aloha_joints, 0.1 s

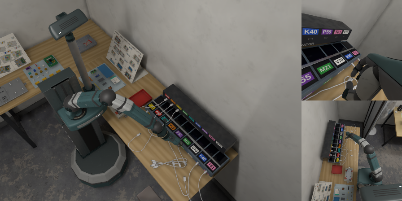R joints -33 52 79 10 19, 638 409 150, -6 20 -98, 95 31 1, 8, tips 18 31 106, 18 63 108, 6 44 74. Torso joints 711. Base. Camera 1123 -144 1703, -46 34 -82, 63 78 -3
[-0.580, 0.904, 1.384, 0.173, 0.329, 0.08, 0.018, 0.031, 0.106, 0.018, 0.063, 0.108, 0.006, 0.044, 0.074, 0.711, 0.000, 0.000, 0.000]

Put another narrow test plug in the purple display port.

[-0.616, 0.933, 1.474, 0.061, 0.306, 0.08, 0.018, 0.031, 0.106, 0.018, 0.063, 0.108, 0.006, 0.044, 0.075, 0.711, 0.000, 0.000, 0.000]
